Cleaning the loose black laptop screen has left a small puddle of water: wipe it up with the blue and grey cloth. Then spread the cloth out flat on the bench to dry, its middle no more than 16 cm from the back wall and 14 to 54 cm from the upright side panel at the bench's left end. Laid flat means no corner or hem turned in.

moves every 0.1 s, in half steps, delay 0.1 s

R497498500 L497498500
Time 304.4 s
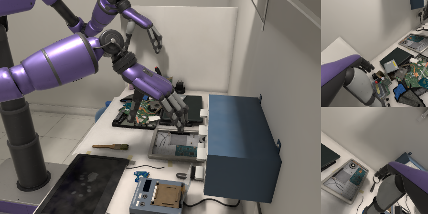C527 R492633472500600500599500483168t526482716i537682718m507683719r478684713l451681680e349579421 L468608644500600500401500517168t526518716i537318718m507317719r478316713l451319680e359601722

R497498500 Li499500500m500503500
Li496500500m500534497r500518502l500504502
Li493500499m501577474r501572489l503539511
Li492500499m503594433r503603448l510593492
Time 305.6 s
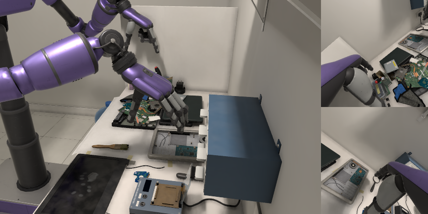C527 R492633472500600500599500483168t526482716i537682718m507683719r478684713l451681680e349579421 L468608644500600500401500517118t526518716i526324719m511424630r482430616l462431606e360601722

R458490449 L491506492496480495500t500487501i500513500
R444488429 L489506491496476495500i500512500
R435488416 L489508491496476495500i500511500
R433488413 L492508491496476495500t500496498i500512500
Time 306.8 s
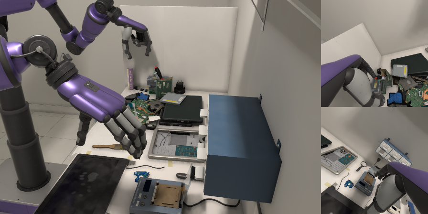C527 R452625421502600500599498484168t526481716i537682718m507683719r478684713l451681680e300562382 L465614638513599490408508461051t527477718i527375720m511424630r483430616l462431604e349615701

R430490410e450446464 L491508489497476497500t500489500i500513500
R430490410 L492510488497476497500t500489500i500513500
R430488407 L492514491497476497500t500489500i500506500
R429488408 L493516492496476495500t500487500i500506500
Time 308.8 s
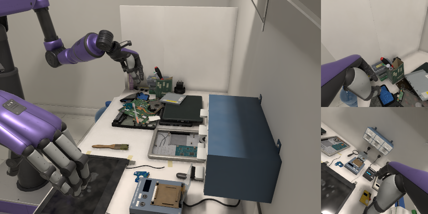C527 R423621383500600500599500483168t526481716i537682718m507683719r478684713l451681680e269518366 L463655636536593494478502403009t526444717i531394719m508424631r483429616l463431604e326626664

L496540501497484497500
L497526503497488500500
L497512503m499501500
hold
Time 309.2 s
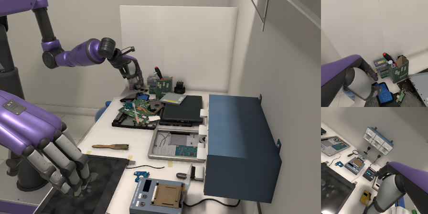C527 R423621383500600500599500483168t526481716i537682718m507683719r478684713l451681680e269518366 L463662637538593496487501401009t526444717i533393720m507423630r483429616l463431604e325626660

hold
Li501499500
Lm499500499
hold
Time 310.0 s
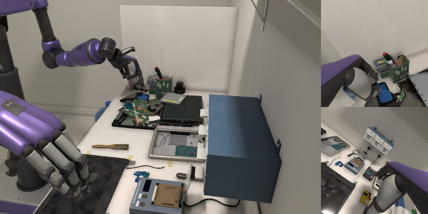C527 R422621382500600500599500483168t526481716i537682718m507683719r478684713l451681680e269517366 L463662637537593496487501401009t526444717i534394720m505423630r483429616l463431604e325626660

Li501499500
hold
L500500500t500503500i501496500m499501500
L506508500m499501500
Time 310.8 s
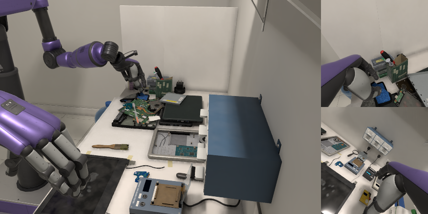C527 R422621382500600500599500483168t526481716i537682718m507683719r478684713l451681680e269517366 L467668637537593497487502401013t526447717i537391719m504424631r483429616l463431604e326626659

L514548498
L506538498
L500526500i498499500m501500499
L497512500i496499500m502500499
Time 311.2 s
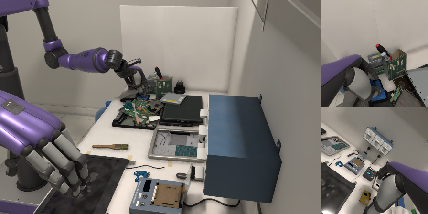C527 R422621382500600500599500483168t526481716i537682718m507683719r478684713l451681680e269517366 L471678636537593498488502401013t526447717i537391719m504424631r483429616l463431604e329625658

Li496499500m503500500
Li495495500
Li495496500m502500499r500500499l500500499
Lt499500501m502500498r500500498l500500498
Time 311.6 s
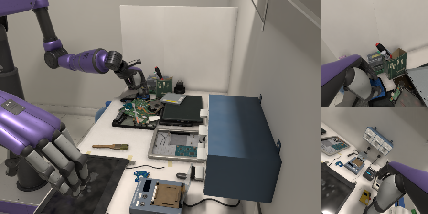C527 R422621382500600500599500483168t526481716i537682718m507683719r478684713l451681680e269517366 L471679636538593497488502401014t527445717i531386719m507424630r483430615l463431604e328625659

L497502500i497499500m502500497r500500497
L497504500
Lt499500500i498500500
L498506501l501500499
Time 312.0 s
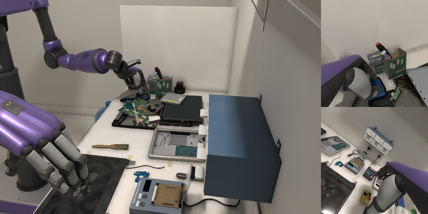C527 R422621382500600500599500483168t526481716i537682718m507683719r478684713l451681680e269517366 L470679636538593497488502401013t527444718i529386719m510424627r483430613l463431602e328625659

Lm501500499
hold
Li498501500
hold
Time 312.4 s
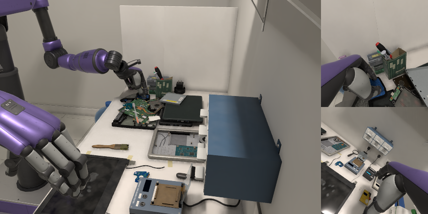C527 R422621382500600500599500483168t526481716i537682718m507683719r478684713l451681680e269517366 L471679636538593497488501401013t527444717i528386719m511424626r483430613l463431601e328625659

L498506501
Lt499500500
hold
hold
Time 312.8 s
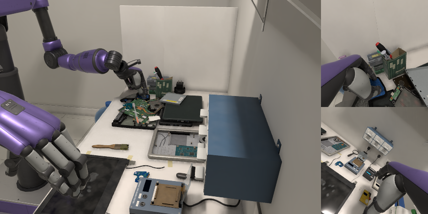C527 R422621382500600500599500483168t526481716i537682718m507683719r478684713l451681680e269517366 L471679636538593497488501401012t527444717i527386720m511424626r483430613l463431601e328625659

hold
Lt499498499i500503499
Lt500495499i501507499m500500498r500499498l500500498
Lt500491498i501511498m500500495r500500495l501499496
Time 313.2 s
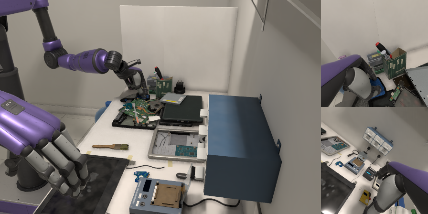C527 R422621382500600500599500483168t526481716i537682718m507683719r478684713l451681680e269517366 L471679636538593497488501401010t528442717i527388719m511424625r483430612l463431601e328625659

Lt500490498i501511498m500500494l501499496
Lt499492498m500500494r500499495l501499496
L498504501t499494499i500505499m500500495r500499495l501499496
L498504501t499496499i500504499m500500495r500499495l500499496
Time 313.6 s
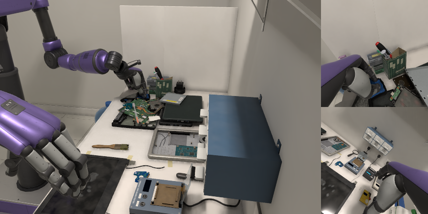C527 R422621382500600500599500483168t526481716i537682718m507683719r478684713l451681680e269517366 L471679636538593497488502401000t528433715i528398717m511424618r483429607l463430596e328625659

Lt499496499m500500495r499499495l500499496
Lt499497499i500503499m500499495r499499495l500499496
Lr499499496
Lt499497500m500498497r500498497l500498497
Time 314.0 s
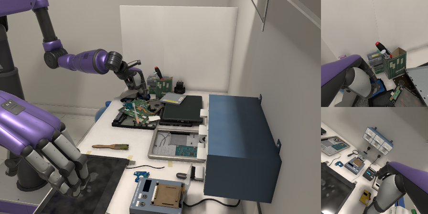C527 R422621382500600500599500483168t526481716i537682718m507683719r478684713l451681680e269517366 L471680636538593497488502401000t528431715i528400717m511423612r483428600l462428591e328625659

L497498503m500498498
L494480502r499497499
L490456501t499496499i500504499r499497499
L486424499500502500500
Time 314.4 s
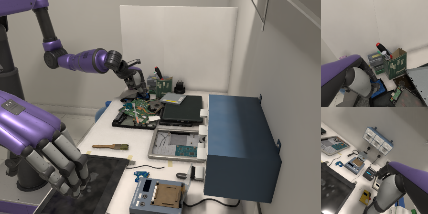C527 R423621382500600500599500483168t526481716i537682718m507683719r478684713l451681680e269517366 L470677636538593497488502401000t528430715i528400717m511421610r482426598l462427589e328625659

L482402497501504502500e529494496
L485392492501510502500i501505499e537494503
L487390485503518503500e542494506
L489392478504524505500e546492511
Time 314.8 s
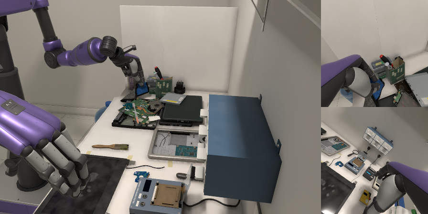C527 R422621382499600500599501483168t526481716i537682718m507683719r478684713l451681680e269517366 L466656635537593495482502402000t528430715i528400717m511421610r482425598l461426589e328625660

L491392471505530503500t499495499e550490512
L493394464504534502500e554490511
L494396463504534502500e560488509
L493408456504536505500t499495498i500506498e562486505
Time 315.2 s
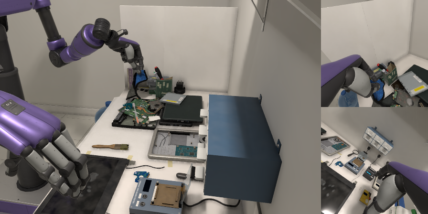C527 R422621382499600500599501483168t526481716i537682718m507683719r478684713l451681680e269517366 L464631627533594490457505410000t528430716i528400718m511421610r482425598l461426589e336624665

L494420447504538505500e558484500
L492434438503538503500e554486498
L492444433503538500500e551486495
L491456428504538502500e546486492
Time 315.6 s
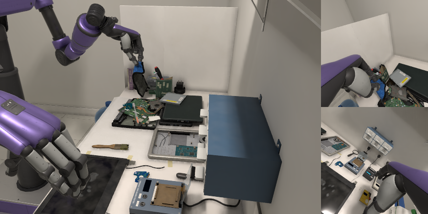C527 R422621382500600500599500483168t526481716i537682718m507683719r478684713l451681680e269517366 L463618616528595485437507423000t528430715i528401717m511421610r482425598l461426589e344622666

L493460427503538503500e546484489
L492462423500538503500e545484488
L490466421501540502500
L488470415501540502500
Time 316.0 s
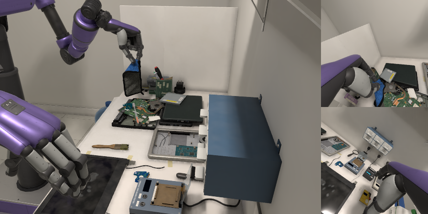C527 R422621382500600500599500483168t526481716i537682718m507683719r478684713l451681680e269517366 L461609597521596482416508447000t528430715i528400717m511421610r482425598l461426589e354619664

L487474411503540503500
L486478404501538502500e541482470
L485484397500538503500e538482470
L481492392500538503500e534482466
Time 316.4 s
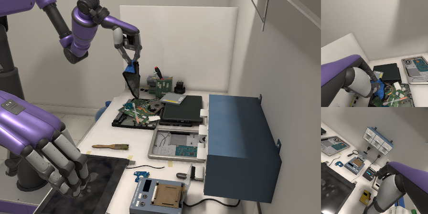C527 R422621382500600500599500483168t526481716i537682718m507683719r478684713l451681680e269517366 L458605577513597481404507472000t528430715i528400717m511421610r482425598l461426589e361615658

L481496389501538502500e531482463
L480498388501538502500e528482462
L480496388498536501500e548472480
L480496388498536501500e580456507
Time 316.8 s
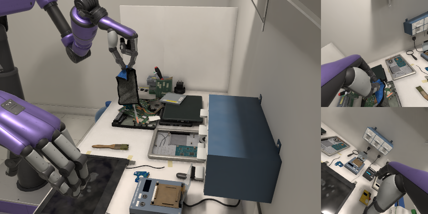C527 R422621382500600500599500483168t526481716i537682718m507683719r478684713l451681680e269517366 L454605556506598483400506496000t528430715i528400717m511421610r482425598l461426589e366612651

L478500392498534501500e602440523
L477500390497532503500e605428521
L477502390495532504500e599422510
L477502390495530504500e573434487
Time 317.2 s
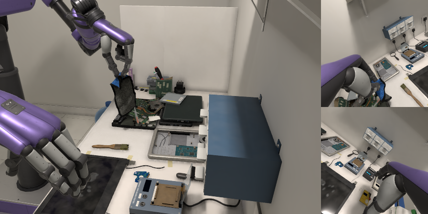C527 R423620382500600500599500483168t526481716i537682718m507683719r478684713l451681680e269517366 L449606532502599485402505520000t528430715i528400717m511421610r482425598l461426589e386600652

L476504392495528504500e540458460
L474506390495526504500e514474443
L474506390496524501500e513474441
L471506390496522501500e535450454
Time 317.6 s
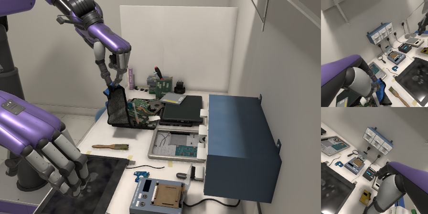C527 R422621382500600500599500483168t526481716i537682718m507683719r478684713l451681680e269517366 L444608508495599488408500539000t528430715i528401717m511421610r482425598l461426589e397588642

L473508392494520500500e555424466
L474506396494518500500e560408469
L476506407494516500500e554410467
L481502429493512501500e539430477
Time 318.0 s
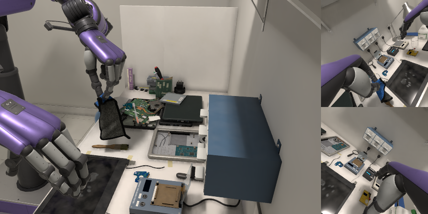C527 R423621382500600500599500483168t526481716i537682718m507683719r478684713l451681680e269517366 L438611483493599492416498554000t528430715i528400717m511421610r482425598l461426589e409567627

L488500455492508499500e525454489
L496496480492504499500e511482504
L497498497e503500510
hold
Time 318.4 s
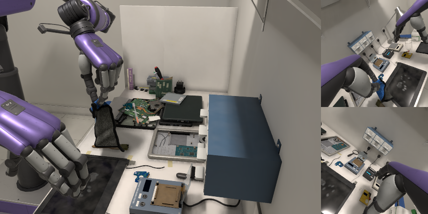C527 R422621382500600500599500483168t526481716i537682718m507683719r478684713l451681680e269517366 L437611476492599491418499557000t528430715i528400717m511421610r482425598l461426589e412560624

hold
hold
hold
hold
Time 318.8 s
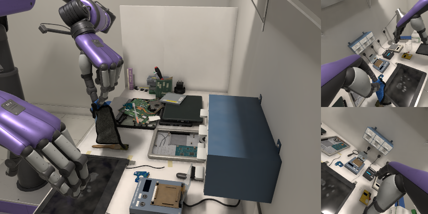C527 R423621382500600500599500483168t526481716i537682718m507683719r478684713l451681680e269517366 L437612477492599489418500557000t528430715i528400717m511421610r482425598l461426589e413560626

hold
hold
hold
hold
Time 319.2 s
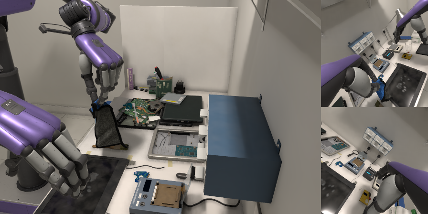C527 R422621382500600500599500483168t526481716i537682718m507683719r478684713l451681680e269517366 L437612477492599489418500557000t528430715i528400717m511421610r482425598l461426589e413560626

hold
hold
hold
hold
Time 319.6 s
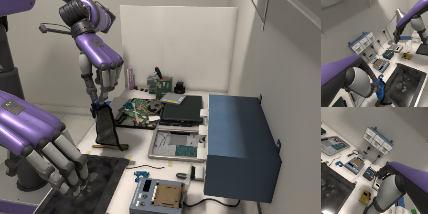C527 R422621382500600500599500483168t526481716i537682718m507683719r478684713l451681680e269517366 L437612476492599489418500557000t528430715i528400717m511421610r482425598l461426589e413560626

hold
hold
hold
L497498500
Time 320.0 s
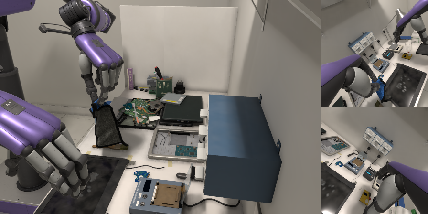C527 R422621382500600500599500483168t526481716i537682718m507683719r478684713l451681680e269517366 L437612476492599489418500557000t528430715i528400717m511421610r482425598l461426589e413560626

hold
hold
hold
hold
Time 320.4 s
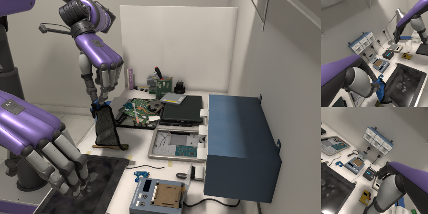C527 R422621382500600500599500483168t526481716i537682718m507683719r478684713l451681680e269517366 L437612476492599489418500557000t528430715i528400717m511421610r482425598l461426589e413560625

hold
hold
hold
hold
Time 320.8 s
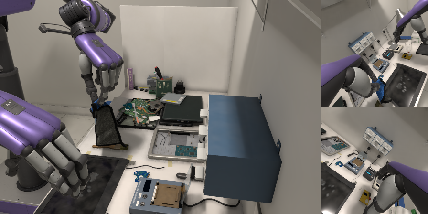C527 R422621382500600500599500483168t526481716i537682718m507683719r478684713l451681680e269517366 L437612476492599489418500557000t528430715i528400717m511421610r482425598l461426589e413560625

hold
hold
hold
hold
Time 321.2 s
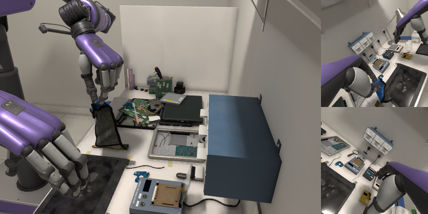C527 R422621382500600500599500483168t526481716i537682718m507683719r478684713l451681680e269517366 L437612476492599489418500557000t528430715i528400717m511421610r482425598l461426589e413560625

hold
hold
hold
hold
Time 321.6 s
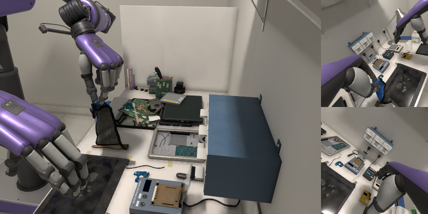C527 R422621382500600500599500483168t526481716i537682718m507683719r478684713l451681680e269517366 L437612476492599489418500557000t528430715i528400717m511421610r482425598l461426589e413560625

hold
hold
hold
hold
